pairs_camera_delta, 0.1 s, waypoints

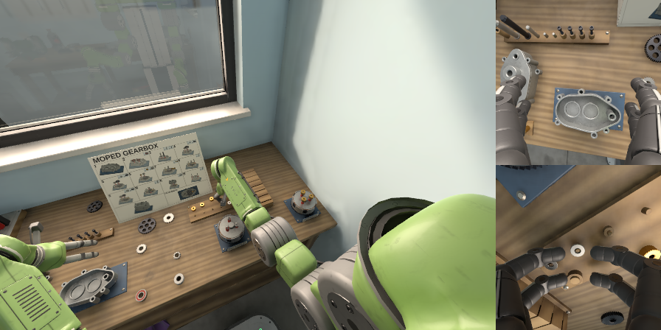R -83 162 890, 2 59 81, -99 -10 9, 27, tips 18 -22 130, 18 21 130, -18 22 130, -18 -22 130. L -554 281 573, -30 41 86, 89 -20 40, 126, tips 18 74 147, 18 -74 147, -18 -74 147, -18 74 147. Base. Camera 773, 0 -70 -72

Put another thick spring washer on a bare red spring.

R: position x=+0 y=-1 z=-1 rotation rx=+0.4 ry=+0.7 rz=+0.4 grip=-13 thumb thumb_x=+0 thumb_y=+7 thumb_z=+0 index index_x=+0 index_y=-5 index_z=+0 middle middle_x=+0 middle_y=-5 middle_z=+0 ring ring_x=+0 ring_y=+5 ring_z=+0 | L: position x=+0 y=+0 z=+0 | base forward=+0 left=+0 turn_left=+0.0
